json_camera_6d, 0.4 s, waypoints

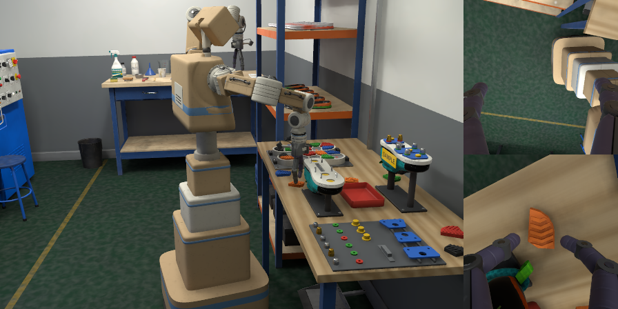R 262 90 1747, 2 95 30, 37 -28 88, 48, tips 0 -33 146, 0 32 146. L 36 -483 2428, 2 95 30, 29 28 -91, 126, tips 0 75 146, 0 -74 147. Base. Camera 649, -2 -95 -30
{"right": {"position": [0.262, 0.090, 1.747], "rotation": [-0.929, -0.092, 0.359, 0.370, -0.284, 0.884], "gripper": 0.048, "thumb": [0.000, -0.033, 0.146], "index": [0.000, 0.032, 0.146]}, "left": {"position": [0.036, -0.483, 2.428], "rotation": [0.956, -0.108, 0.274, 0.294, 0.278, -0.914], "gripper": 0.126, "thumb": [0.000, 0.075, 0.146], "index": [0.000, -0.074, 0.147]}, "base": [0.000, 0.000, 0.000]}

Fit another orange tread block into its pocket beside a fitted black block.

{"right": {"position": [0.262, 0.093, 1.747], "rotation": [-0.930, -0.088, 0.357, 0.367, -0.282, 0.887], "gripper": 0.049, "thumb": [0.000, -0.033, 0.146], "index": [0.000, 0.031, 0.146]}, "left": {"position": [0.036, -0.483, 2.429], "rotation": [0.956, -0.107, 0.275, 0.294, 0.278, -0.915], "gripper": 0.126, "thumb": [0.000, 0.075, 0.146], "index": [0.000, -0.074, 0.147]}, "base": [0.000, 0.000, 0.000]}
